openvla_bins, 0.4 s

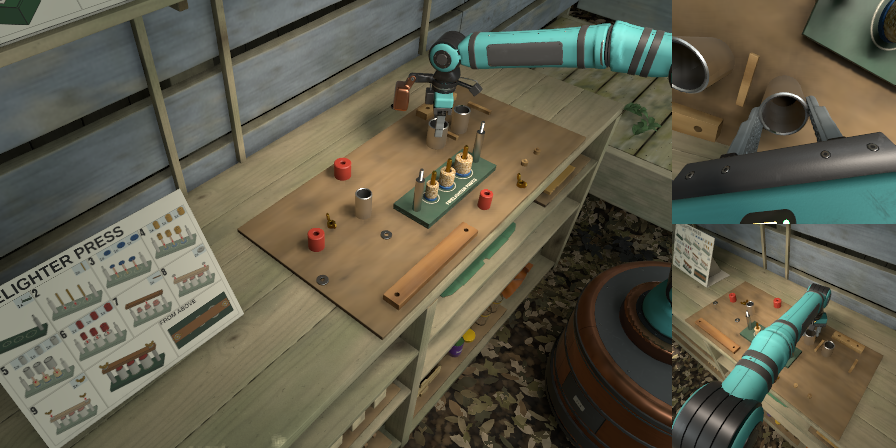R 287 -275 1536, 1 71 70, -9 70 -71, 55. Camera 960, 0 -71 -70

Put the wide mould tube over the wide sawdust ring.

135 108 80 128 128 128 105
